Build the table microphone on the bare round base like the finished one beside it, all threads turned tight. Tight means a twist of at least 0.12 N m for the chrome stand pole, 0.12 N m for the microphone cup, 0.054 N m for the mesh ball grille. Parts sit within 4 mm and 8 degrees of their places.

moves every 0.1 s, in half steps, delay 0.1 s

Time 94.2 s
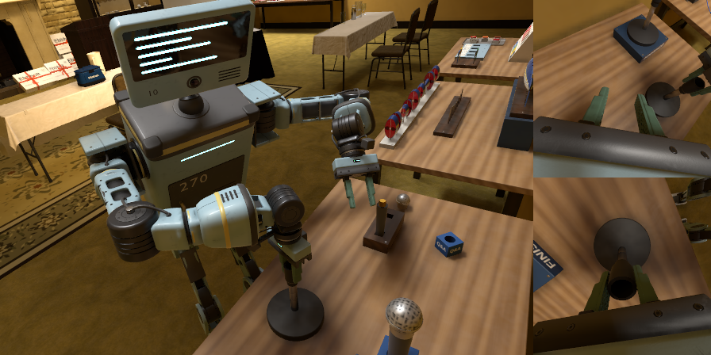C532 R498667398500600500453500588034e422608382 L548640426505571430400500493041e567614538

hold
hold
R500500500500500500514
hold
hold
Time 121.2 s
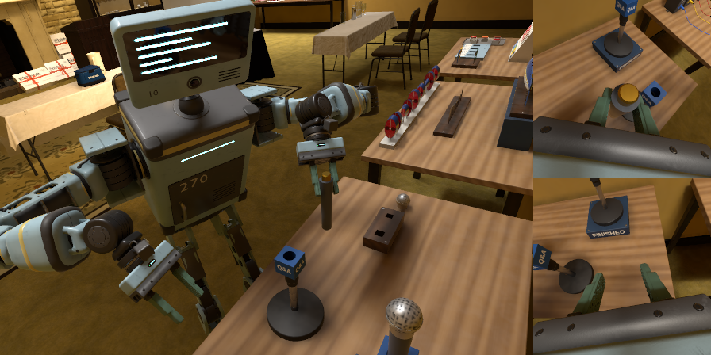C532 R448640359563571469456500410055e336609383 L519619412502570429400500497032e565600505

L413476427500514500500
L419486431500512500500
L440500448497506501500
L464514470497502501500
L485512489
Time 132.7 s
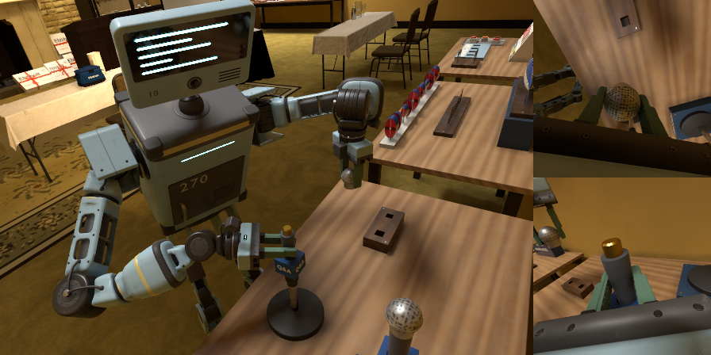C532 R503642398599511499499500400031e374655384 L537627436500600501541501409047e564591506

L422448423500488500500e452428418
L420452422500490500500e445442414
L421454421500490500500e436440422
L422456419497490501500e431448424
L419462420497490501500e426466419
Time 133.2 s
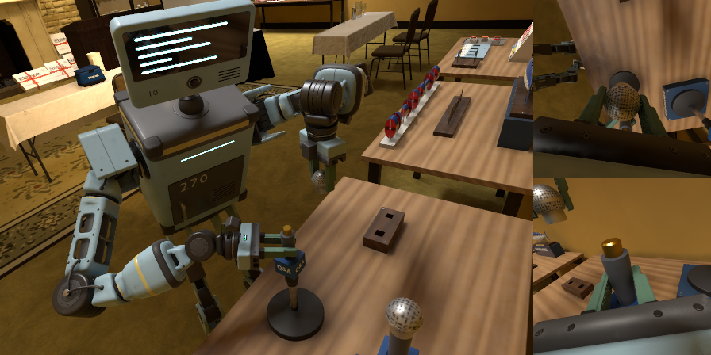C532 R503642398599511499499500400031e374655384 L518614416500600501550501413047e547574483

L419476420500492500500e422482419
L425492425500496500500e424492427
L447514447
L471526470
L491520488
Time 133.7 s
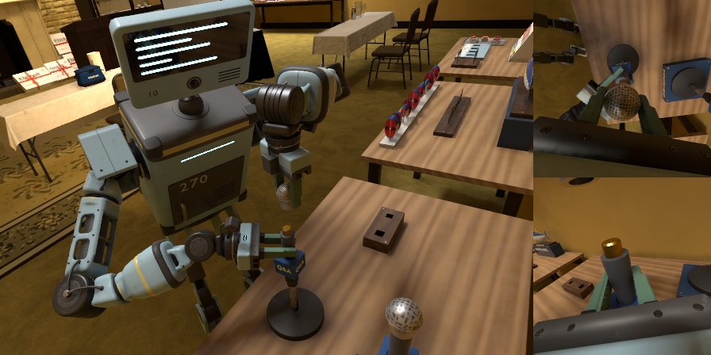C532 R502642398599511499499500400031e374655384 L499612398500600501554500416047e531573466

hold
hold
R500500500500500500490 L502518501
R500500500500500500490 L503538499500498500500
R500500500500500500490 L503546499
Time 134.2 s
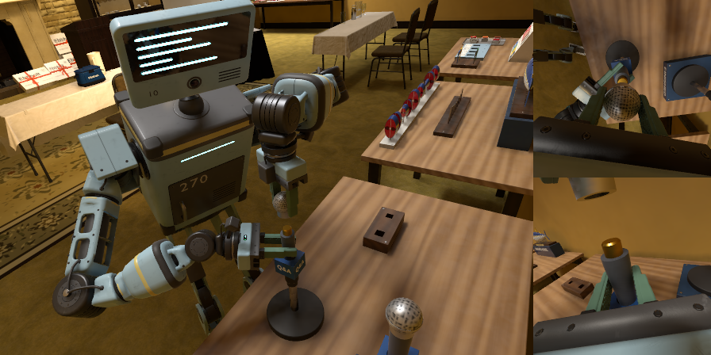C532 R503642398599511499499500400031e374655384 L499616397500600500554500416047e532575466

L502542501
L500534500
L500524500
L500518500
L502518501
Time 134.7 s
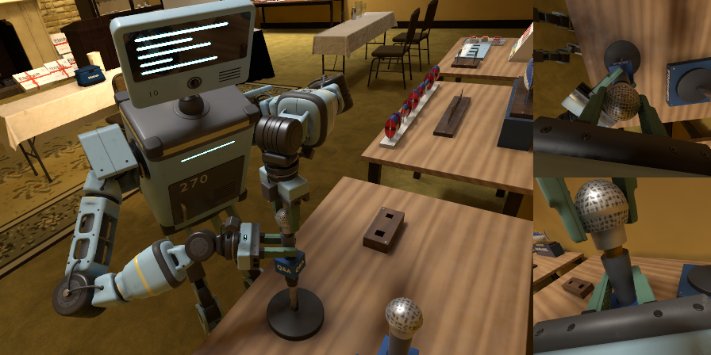C532 R503642398599511499499500400030e374655384 L499626397500600500555500416047e534579465

hold
hold
L500504500
hold
L500504500500508500500
L500504500500550500500
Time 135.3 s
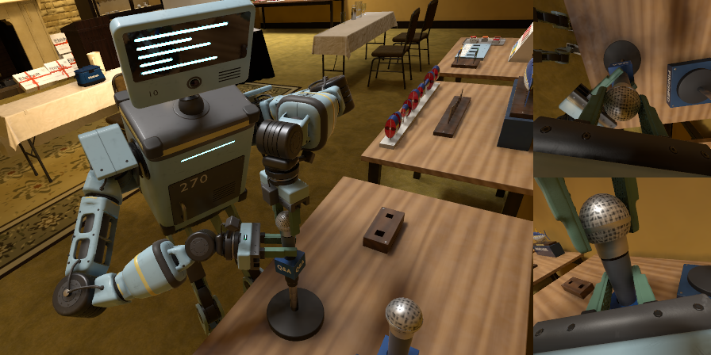C532 R503642398599511499499500400030e374655384 L499627397500600500553500415047e535579465

L502504501500592500500
L502504501500612500500
L502504501500616500500
L502504501500616500500
L502504501498616499500
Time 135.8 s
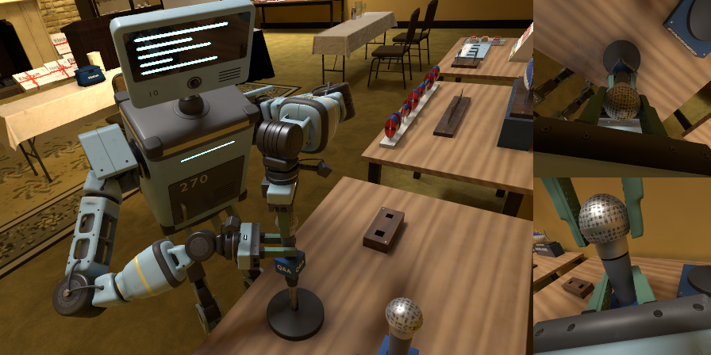C532 R503642398599511499499500400030e374655384 L499627397500600500458500409047e536584464

L502502501498618499500
L502502501500618500500
L502502501500616500500e500508496
L502502501498616499500
L502502501498616499500
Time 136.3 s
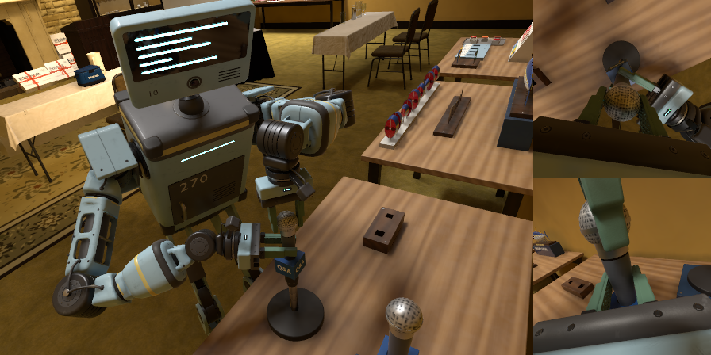C532 R503642398599511499499499400030e374654384 L499627397500600499400500507047e537587463

L502502501501616498500
L502502501501616498500
L502502501498618499500
L502502501498618499500
L503502499500616500500
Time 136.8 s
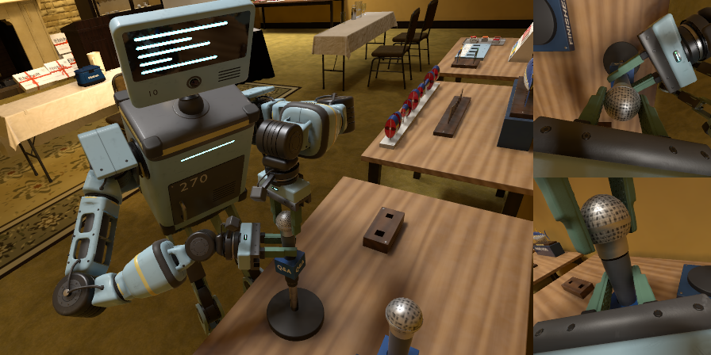C532 R503642398599511499499499400030e374654384 L499627397500600500451500587047e537591462

L503502499500616500500
L502502501498616499500
L502502501498616499500
L502502501498616499500
L503502499498614499500e502500501
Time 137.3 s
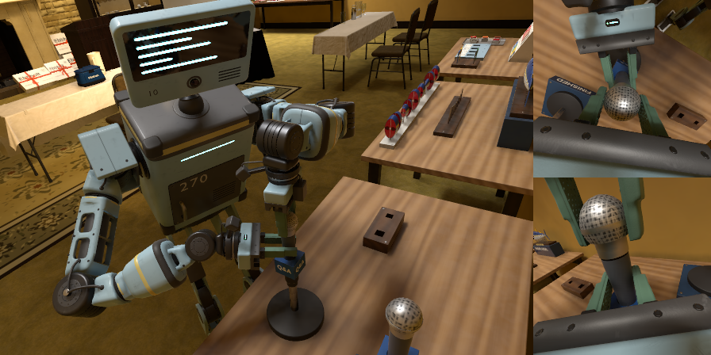C532 R503642398599511499499499400030e374654384 L499628397500600500556500583047e537594461

L503502499500614500500
L502502501500616500500
L502502501498616499500
L502502501498616499500
L502502501498608499500
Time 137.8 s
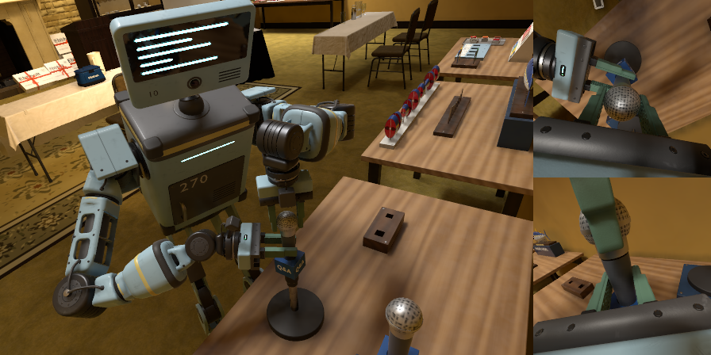C532 R503642398599511499499499400030e375655384 L499628397500600500599500488047e537595461

L501502498500566500500
L503502499501524498500
L502502501
hold
L502502501500498500514
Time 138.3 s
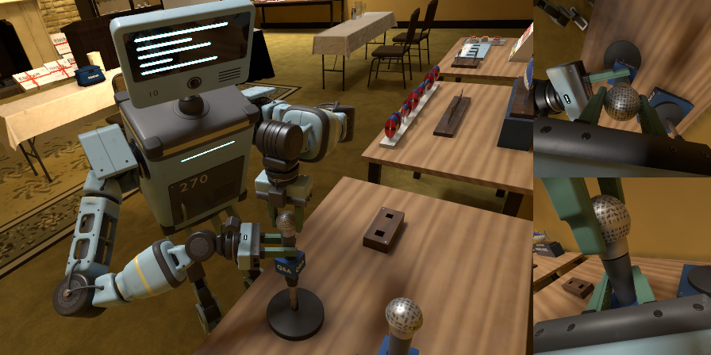C532 R503642398599510499499500400030e374655384 L499628397500600500591500459047e537595461

hold
hold
hold
L500500500500492500500e501492503
L498500499500450500500e500458512
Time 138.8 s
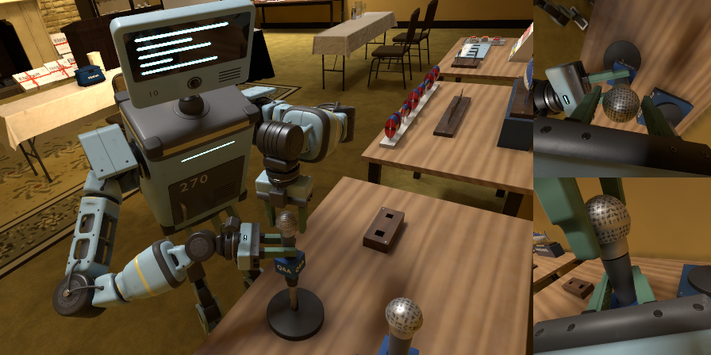C532 R503642398599510499499500400030e374655384 L499628398500600500592500462061e537595461

L500498500502406501500e499450513
L500498500502386501500
L500500500502384501500
L498500499500384500500e498482503
L500500500500382500500
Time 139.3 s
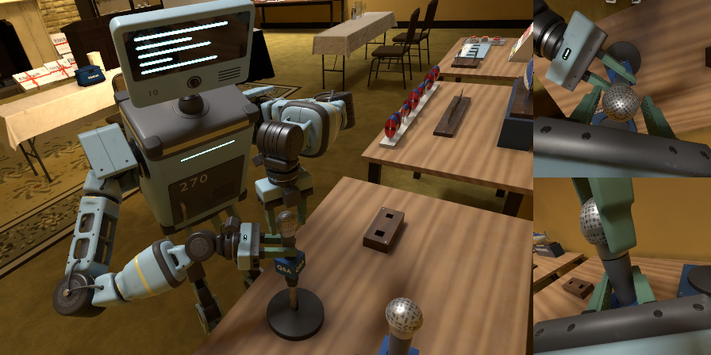C532 R503642398599510499499500400030e374655384 L499628397500600500582500558061e537587463

L500498500500382500500
L500502500502382501500
L500500500502382501500
L500500500500384500500e498480508
L500500500500384500500
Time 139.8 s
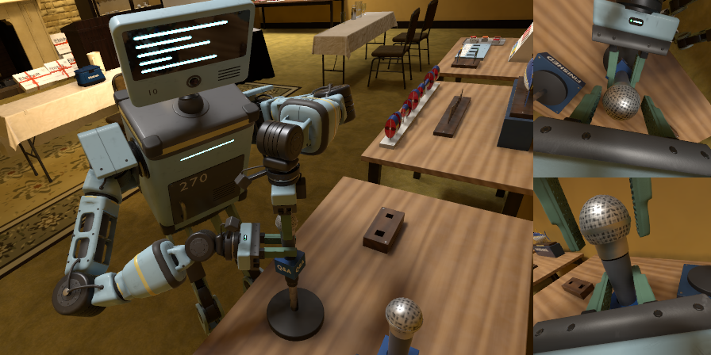C532 R503642398599510499499500400030e374655384 L499628397500600500484500599061e536582464

L500500500502382501500
L498498499500382500500
L498500499500382500500e493476505
L500500500502382501500
L500500500502384501500
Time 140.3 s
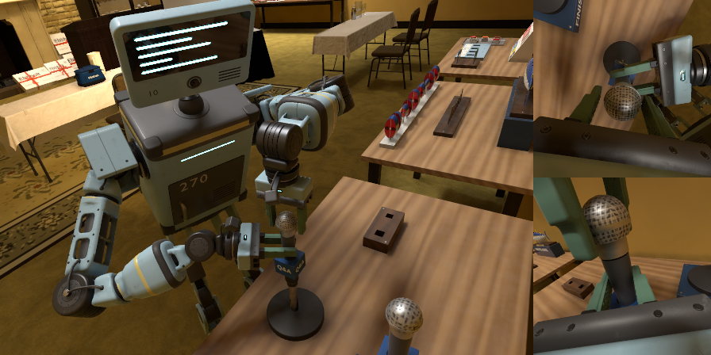C532 R503642398599511499499500400030e374654384 L499628397500600500404500528061e534577466

L500502500500390500500
L500498500500396500500
L500500500502394501500
L500500500502386501500
L500500500500384500500
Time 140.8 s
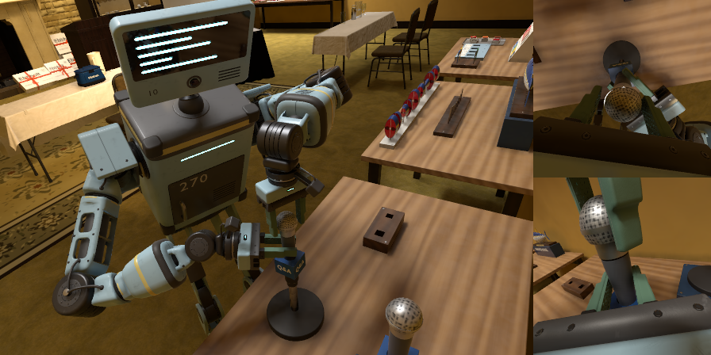C532 R503642398599511499499500400030e374655384 L499628397500600500428500431061e533573467

L500500500501384498500
L500500500502382501500
L498500499502382501500
L500500500502384501500
L500500500500384500484
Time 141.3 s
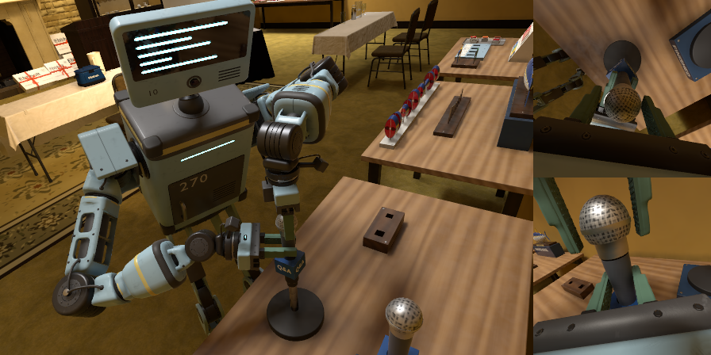C532 R503642398599511499499500400030e374654384 L499628397500600500530500405061e529567468

L500500500500418500500
L500498500500466500500
L500500500
L500500500500502500500
L500500500500536500500
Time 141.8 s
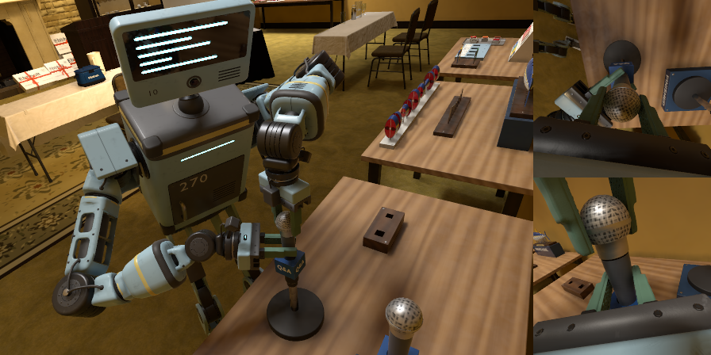C532 R503642398599511499499500400030e374654384 L499628397500600500563500422048e528565469

L500500500500584500500
L500500500500610500500e512520495
L500500500500616500500
L499500502498618499500
L502500501498618499500
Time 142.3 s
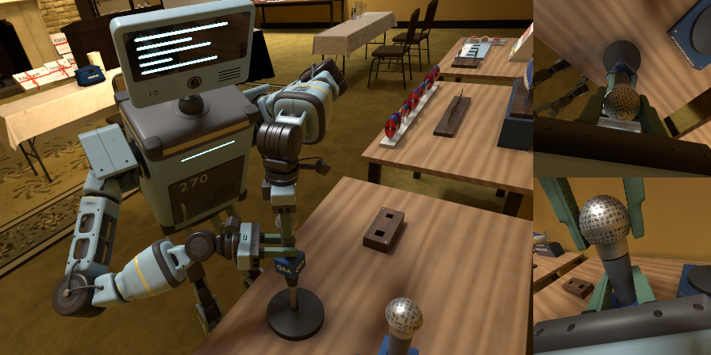C532 R503642398599510499499500400030e374655384 L499628397500600500471500404048e531571467

L502500501500618500500
L500500500500616500500
L500500500498616499500e510518499
L502500501498618499500
L501500503500618500500
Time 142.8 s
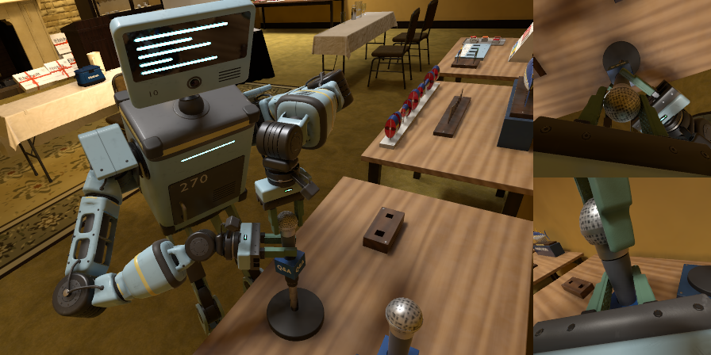C532 R503642398599511499499499400030e374655384 L499628397500600500400500495048e534577466

L502500501500616500500
L502500501500616500500e505516496
L502500501498618499500
L502500501498618499500
L502500501500618500500
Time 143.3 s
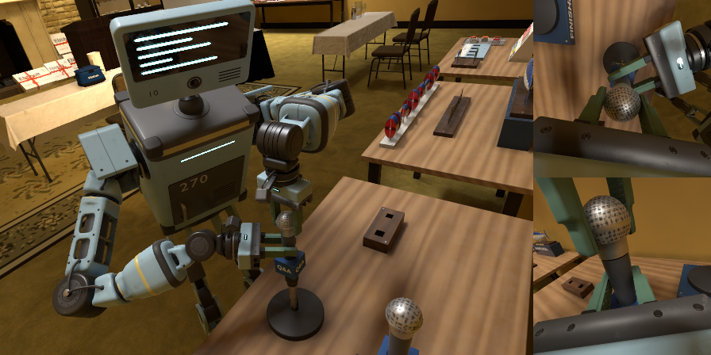C532 R503642398599511499499499400030e375655384 L499628397500600500442500582048e536582465

L502500501500616500500
L502500501498616499500e502510497
L502500501498618499500
L502500501498618499500
L500500500500618500500
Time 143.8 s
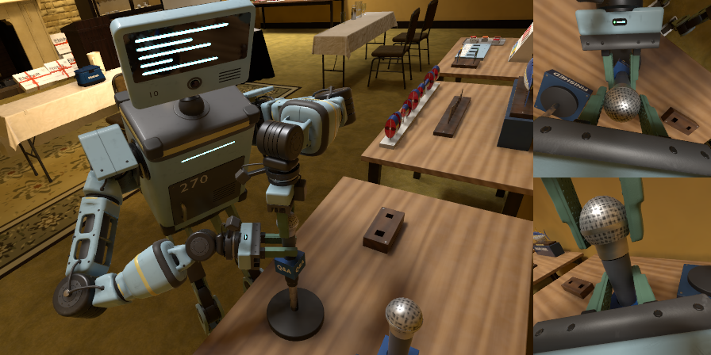C532 R503642398599511499499500400030e375655383 L499628397500600500548501588048e537587464

L500500500501616498500
L500500500498616499500e499504497
L502500501498618499500
L502500501498618499500
L500502500500616500500
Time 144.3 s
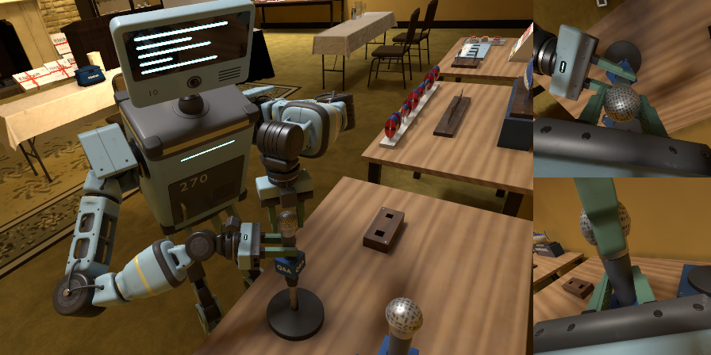C532 R503642398599511499499500400030e374655384 L499628397500600500600500496048e537590463

L500500500501582498500
L500500500500534500500
hold
L500500500500500500500
L500500500500500500514
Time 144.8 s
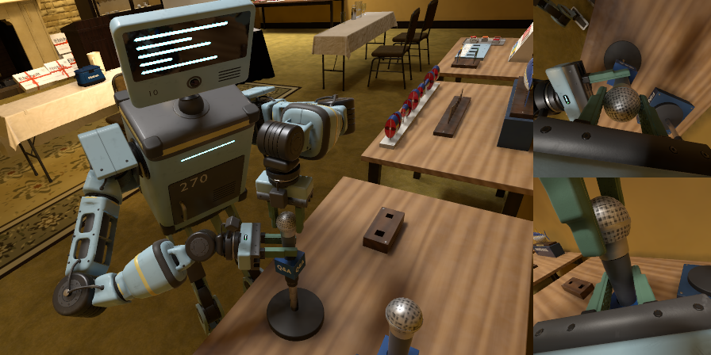C532 R503642398599511499499500400030e374655384 L499628397500600500591500460048e537591462

hold
hold
hold
L500500500500498500500
L500500500500464500500
L498500499501416498500e497476505
